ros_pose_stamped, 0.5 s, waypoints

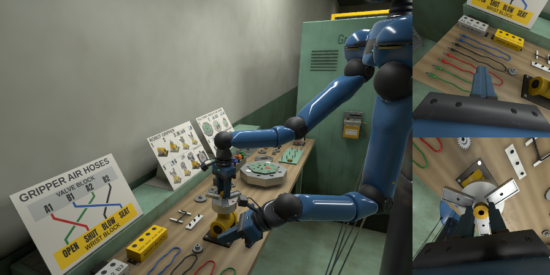R 599 104 993, 0 0 -100, 78 -63 1, 31. L 539 405 999, 82 5 -57, 5 -100 0, 0. Base. Camera 388 1111 1542, 26 -92 -29, -97 -26 -3
right_pose: {position: {x: 0.5988, y: 0.1037, z: 0.9935}, orientation: {x: 0.903, y: 0.429, z: 0.001, w: 0.002}}
right_gripper: {position: 0.0305}
left_pose: {position: {x: 0.5394, y: 0.4048, z: 0.9993}, orientation: {x: -0.887, y: -0.023, z: -0.461, w: 0.014}}
left_gripper: {position: 0.0000}
base: {forward: 0.0000, left: 0.0000, turn_left: 0.000}

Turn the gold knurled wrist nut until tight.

right_pose: {position: {x: 0.5985, y: 0.1045, z: 0.9941}, orientation: {x: 0.925, y: 0.381, z: 0.002, w: 0.002}}
right_gripper: {position: 0.0455}
left_pose: {position: {x: 0.5389, y: 0.4050, z: 0.9995}, orientation: {x: -0.887, y: -0.023, z: -0.462, w: 0.014}}
base: {forward: -0.0001, left: -0.0001, turn_left: 0.000}
